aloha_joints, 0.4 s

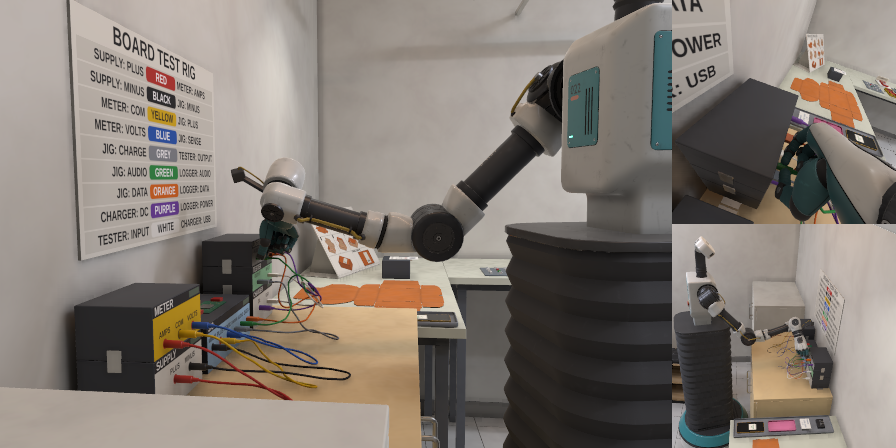R joints 36 11 71 -32 -94 101, 563 -440 1019, 35 -9 -93, -26 -97 0, 0, tips 15 37 106, 19 56 109, 7 45 62, -10 43 56, -22 42 51. Torso joints 449. Base. Camera 502 801 1198, -8 -99 -8, -100 8 -1
[0.630, 0.188, 1.237, -0.550, -1.634, 1.763, 0.00, 0.015, 0.037, 0.106, 0.019, 0.056, 0.109, 0.007, 0.045, 0.062, -0.010, 0.043, 0.056, -0.022, 0.042, 0.051, 0.449, 0.000, 0.000, 0.000]

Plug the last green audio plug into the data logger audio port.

[0.631, 0.187, 1.237, -0.550, -1.635, 1.760, 0.05, 0.015, 0.034, 0.105, 0.018, 0.060, 0.109, 0.007, 0.045, 0.062, -0.011, 0.043, 0.056, -0.022, 0.042, 0.050, 0.449, 0.000, 0.000, 0.000]
